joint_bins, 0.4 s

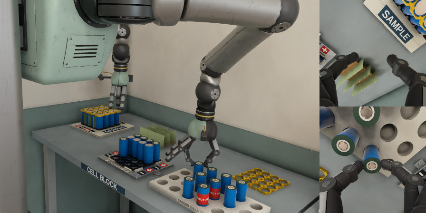R joints 92 30 -125 102 -55 -4 30, 471 -162 80, -3 3 -100, -64 76 4, 27, tips 0 -24 145, 23 101 131, 0 20 146, -23 101 131. L joints 92 46 -111 81 -70 4 -14, 580 346 153, 0 0 -100, 77 64 0, 46, tips 0 33 144, 23 -103 129, 0 -31 146, -23 -102 129. Torso joints 893. Base. Camera -371 -715 511, 73 64 -25, 67 -74 5

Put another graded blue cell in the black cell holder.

129 129 129 130 127 128 129 21 128 135 123 128 124 132 128 119 121 128 123 132 128 128 128 128 128 128 128 94 128 128 128 128 128 128 128 128 128 128 128 128 128 128 128 128
